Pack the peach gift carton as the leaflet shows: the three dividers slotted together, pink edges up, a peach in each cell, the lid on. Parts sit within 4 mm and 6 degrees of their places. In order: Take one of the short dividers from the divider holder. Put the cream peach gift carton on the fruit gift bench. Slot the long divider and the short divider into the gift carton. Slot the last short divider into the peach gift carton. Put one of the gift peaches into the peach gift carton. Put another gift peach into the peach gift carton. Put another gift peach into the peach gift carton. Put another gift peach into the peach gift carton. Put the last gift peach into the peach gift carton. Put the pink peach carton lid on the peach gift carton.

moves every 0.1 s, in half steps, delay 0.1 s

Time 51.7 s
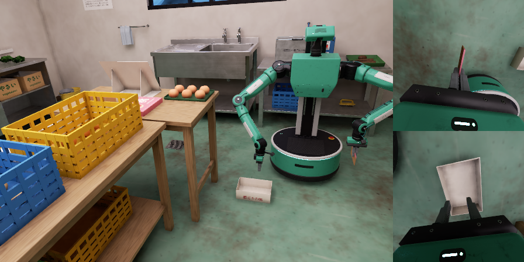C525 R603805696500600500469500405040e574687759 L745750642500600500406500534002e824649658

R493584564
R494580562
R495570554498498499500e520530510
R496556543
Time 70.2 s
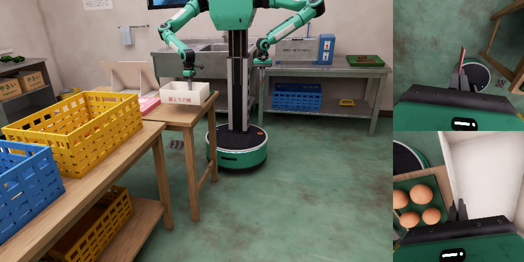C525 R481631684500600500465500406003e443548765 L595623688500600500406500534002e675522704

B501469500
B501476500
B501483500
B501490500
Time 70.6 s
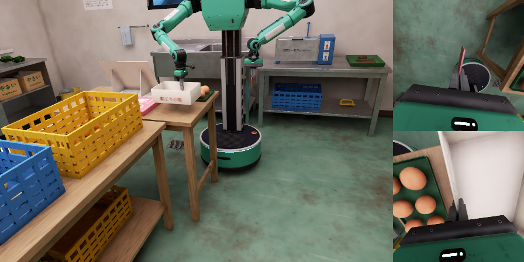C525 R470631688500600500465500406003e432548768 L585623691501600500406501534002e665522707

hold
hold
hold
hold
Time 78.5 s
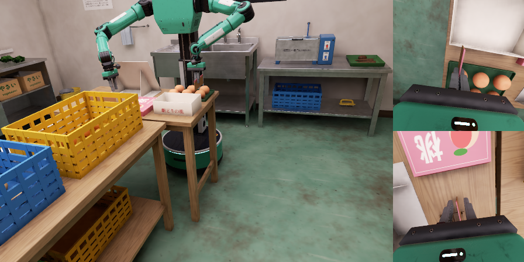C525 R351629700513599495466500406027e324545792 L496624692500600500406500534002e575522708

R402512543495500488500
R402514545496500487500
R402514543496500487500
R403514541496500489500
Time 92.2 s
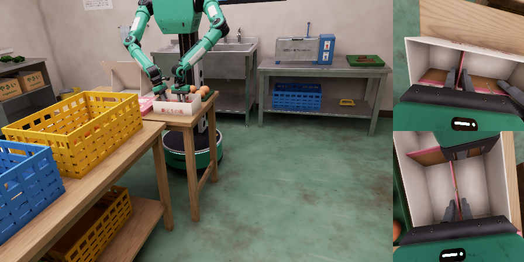C525 R446648672532594488467500406017e384563755 L470647657500600500405500533017e537540698

R498416504 L498416504e521454488
R489402508 L504406515500502500500e534444490
R472404515501500503500 L513414540500506500500e548448497
R447428525503500504510 L528444565500510500540e557464506
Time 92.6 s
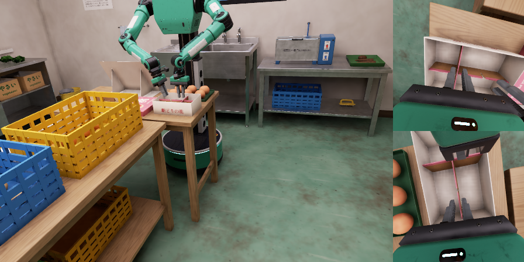C525 R444631673532594488467499406017e373555754 L470630659500600499406500534017e546529697

R420468538504500506500 L539482587500514500540e558484513
R401500546504500506500 L544508600501516498540e558494518
R395510548503500508500 L545516603501516498530e553502520
R395510548504500509500 L546514601500516500500e552502521
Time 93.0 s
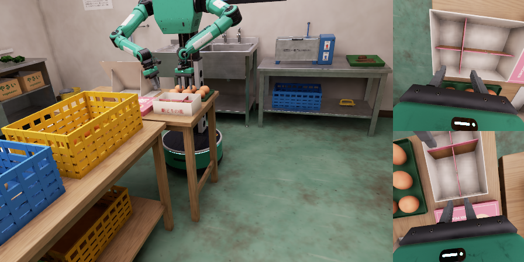C525 R427625681527596490467499406027e356552762 L479627678500600499410500544078e559526700

R397510549504500509500 L546516604502516501500e549504522
R397510549504500509500 L546516604502516501500e546506523
R395510548503500508500 L547514602501516498500e540506522
R396508546503500508500 L547514602501516498500
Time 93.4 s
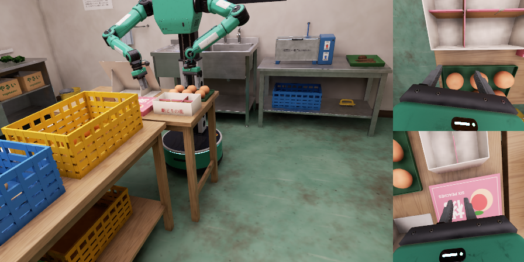C525 R405627691521598492467499406027e341550772 L490631699499600499416500554080e570527706

R398510547504498509500 L546514601500516500500
R398510547504498509500e453482546 L545516603500514500500
R398510547503500508500e454480546 L546516601501514498500
R396508546503502508500 L543514593501514498500
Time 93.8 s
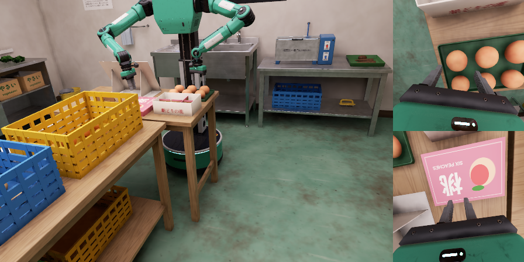C525 R383629701514599494468499405027e330546784 L500634721499600499422500563080e579530712

R397510549504500509500 L537512579500514500500
R398510547504500509500 L528508561502510501500
R398508547503500508500 L519506543502506501500e510502507
R398508547502500510500 L510502525
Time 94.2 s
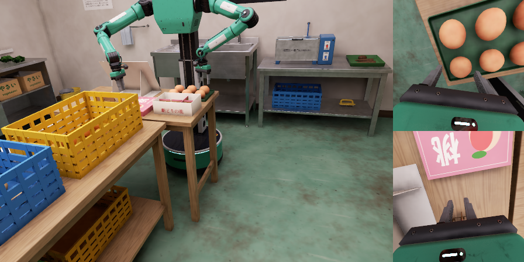C525 R361632711508600497467500406027e322543795 L507636736499600500428500569080e584532716

R399508546502500510500
R407508543503500508500
R421506537504500506500
R441504529502500505500e489488517
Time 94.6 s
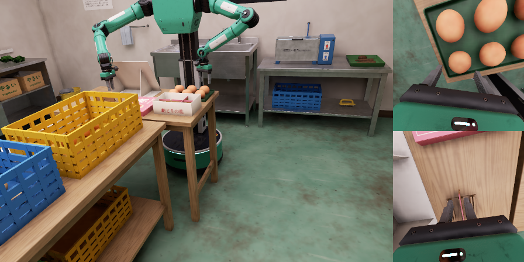C525 R340634720502600499467500406027e317541805 L508637738499600500429499570080e584532716

R460502518
R479500510501500503500
R492498507
hold
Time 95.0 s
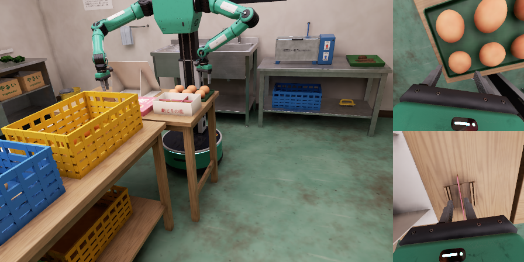C525 R332635724500600500467500405027e316539807 L508637738499600500429499570080e584532716

hold
hold
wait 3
R503500499 L504502502
hold
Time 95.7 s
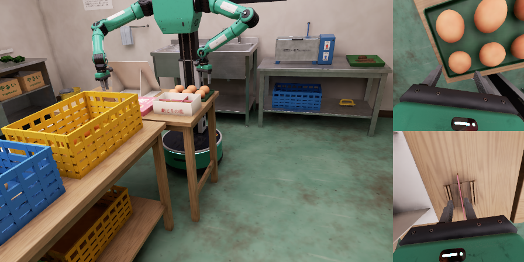C525 R332635724500600500467500406027e316539807 L508637738499600500429499570080e584532716

hold
R501498503
hold
R501500503 L499500502
R499514497 L496514500498500499500
R498530490 L491530500499500497500
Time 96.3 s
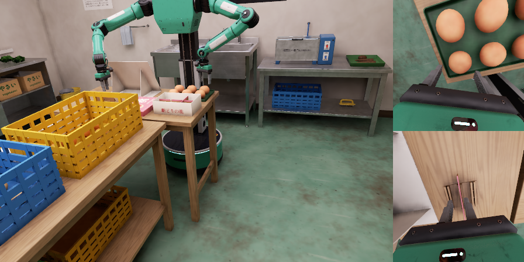C525 R332636723500600500467500406027e316540806 L508638738499600500429500570080e583533716

R497546492500502500500 L491546500
R499552497 L496554500
R502542501 L499544502
R504524502500500500496 L501526503500502500496
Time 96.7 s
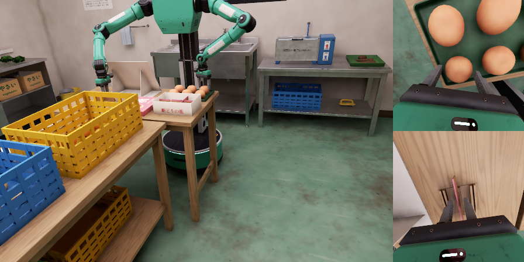C525 R332646722500600500466500406027e320545803 L506649737501600500429500570080e578539715

R501510503 L503512504
R501504503 L502506501500500500496
R502502501497500501496 L499502502499500502496
L499498502499500502496
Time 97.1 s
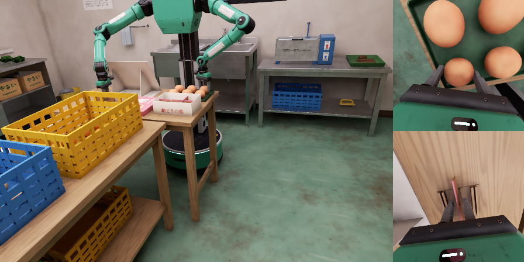C525 R332648722500600500466500406019e320546802 L506651737500600500429500571072e578540715

R501498503500500500496 L501498503500500500496
R501496503
R500496500500500500496 L501498503500500500496
L501498503500500500496
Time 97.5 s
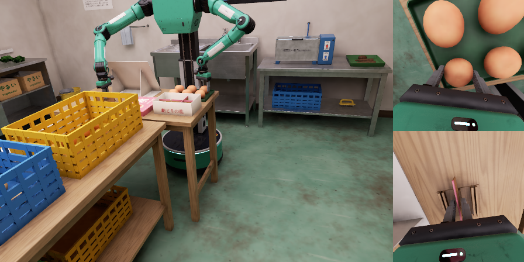C525 R332648722500600500466500406011e320546802 L506651737500600500429500571069e578540715

R501498503500500500497 L502498501500500500505
hold
R501498503500500500497
L501498503500500500505
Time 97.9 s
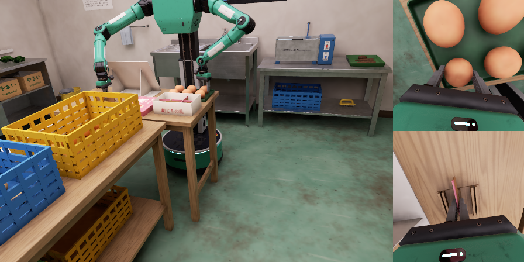C525 R332648722500600500466500406002e320546802 L507651737500600500429500571067e578540715

hold
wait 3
R502480501 L499480502e501486494
R502458501 L499456502e507474495
R499430502 L499426497e519460498
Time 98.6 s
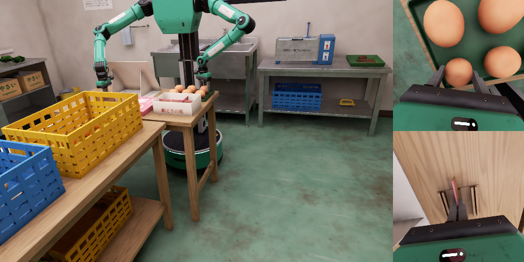C525 R332646722500600500466500406002e319544803 L506648737500600500429500571066e579538714

R503412504500498500500 L496406494500502500500e521450499
R515404496500494500500 L480408472500510500500e506446487
R534412490500488500500 L463426448500520500500e484452474
R563442478500478500500 L450458426500528500500e461464462
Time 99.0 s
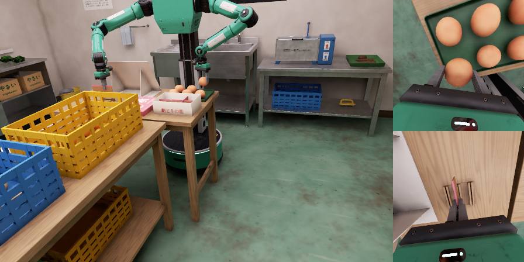C525 R334627721500600499469499405002e315536806 L504630733500600500433500574067e580527712

R588474468501468498500 L443484413500532500500e445474457
R599488462501464498500 L447496418499530502500e447480462
R601488463500464500500 L457498434499524502500
R603488469500464500500e535508435 L472498457499518502500
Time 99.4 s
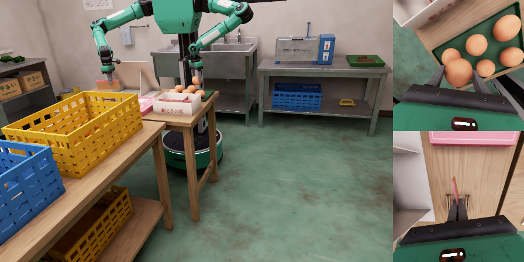C525 R352622714500600500492500400002e320537795 L492627716500600500451500587067e570523705

R603488469500464500500e538504432 L481498475499512502500
R601488468500464500500 L492498489
R599488467500464500500
R600488465500464500500
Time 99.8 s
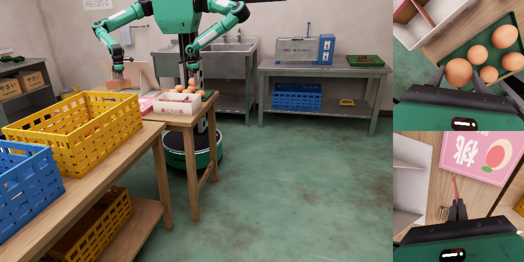C525 R374619706500600500519500402002e328538781 L488627711499600500457500590067e567522703

R600488465498464499500
R600490465498464499500
R599490467500464500500
R599488467500464500500e569498434
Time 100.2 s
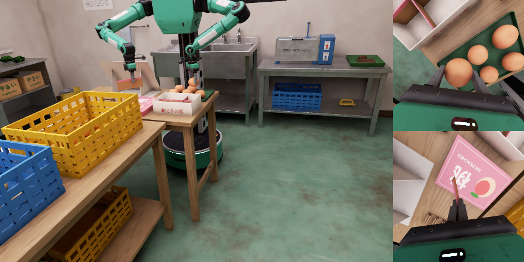C525 R396617698500600500545500411002e340540767 L489627711499600500457500590066e567522703

R600488465498462499500e572494436
R600488465498462499500
R599488467500464500500 L499496502
R598488466500464500500
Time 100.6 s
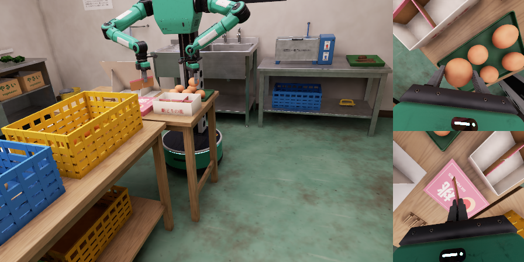C525 R417615690500600500568500427002e356539754 L489627711499600500457500590066e568522703

R599488467498464499500
R599488467498464499500
R597490468498464499500
R595498467498466499500
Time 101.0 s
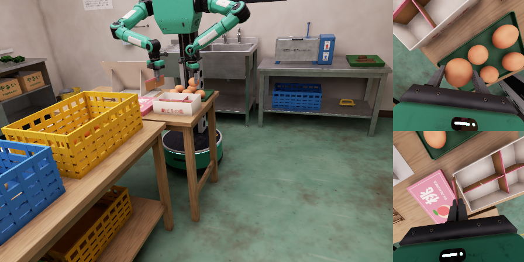C525 R439613682500600500585500448002e376538745 L489627711499600500457500590066e568522703

R589510471498468499500
R565532481500476500500
R536550491500486500500
R512546499498494499500
